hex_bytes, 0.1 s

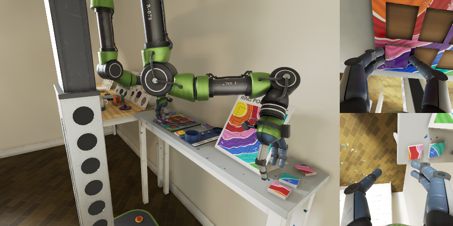R 287 299 443, 16 98 -6, 77 -9 63, 63, tips 0 -41 146, 12 39 147, -12 39 147. L -48 393 1139, 0 100 1, 55 1 -83, 54, tips 0 37 145, 12 -34 147, -12 -33 147. Base. Camera 420, 0 30 95, 100 0 0

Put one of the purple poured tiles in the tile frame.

8008008008008008008038008008008008008008008008008008027DD8008008009218008008008008008008007F27FF800800800
